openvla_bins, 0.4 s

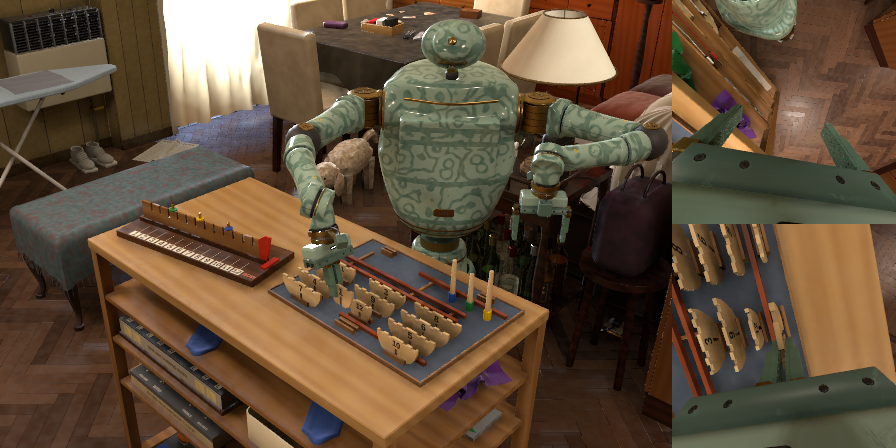R 0 152 1691, 20 95 24, -74 31 -59, 6. L 522 30 1912, 1 88 47, 99 4 -10, 110. Base. Camera 1016, -1 -88 -47

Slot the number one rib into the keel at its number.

79 88 159 128 156 144 0 128 128 128 128 128 128 255 128 128 128
